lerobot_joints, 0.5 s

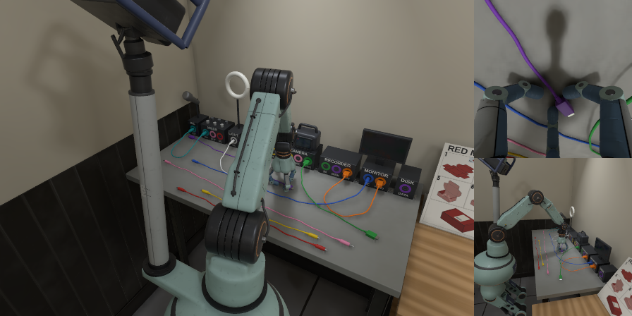R joints -13 37 98 -6 39 96, 488 107 -1, -1 -3 -100, 19 -98 3, 33, tips 0 -24 132, 21 13 132, -21 12 132. Torso joints 269. Base. Camera -437 -279 786, 70 46 -54, 52 -85 -4
{"j1.pos": -12.7, "j2.pos": 36.9, "j3.pos": 97.7, "j4.pos": -5.7, "j5.pos": 38.5, "j6.pos": 96.2, "grip.pos": 23, "thumb_x.pos": 0.0, "thumb_y.pos": -24.1, "thumb_z.pos": 131.6, "index_x.pos": 21.0, "index_y.pos": 12.5, "index_z.pos": 132.0, "middle_x.pos": -21.3, "middle_y.pos": 12.0, "middle_z.pos": 132.5, "t1.pos": 268.8, "forward.pos": 0.0, "left.pos": 0.0, "turn_left.pos": 0.0}

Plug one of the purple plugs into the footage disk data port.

{"j1.pos": -12.7, "j2.pos": 37.3, "j3.pos": 97.5, "j4.pos": -5.9, "j5.pos": 38.6, "j6.pos": 96.4, "grip.pos": 13, "thumb_x.pos": 0.0, "thumb_y.pos": -18.3, "thumb_z.pos": 132.7, "index_x.pos": 13.5, "index_y.pos": 8.1, "index_z.pos": 132.1, "middle_x.pos": -14.0, "middle_y.pos": 8.2, "middle_z.pos": 132.4, "t1.pos": 268.7, "forward.pos": -0.1, "left.pos": 0.0, "turn_left.pos": 0.0}
